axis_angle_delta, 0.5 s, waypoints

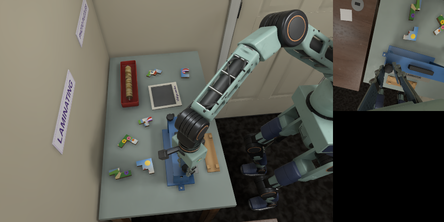R 590 204 146, 1 0 -100, 55 -84 0, 27. Base. Camera 654 510 925, -1 -58 -82, -100 4 -2

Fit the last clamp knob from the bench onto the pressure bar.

position: -0.1 -0.2 -0.3; gripper: 1.9
base: 0.0 0.0 0.0
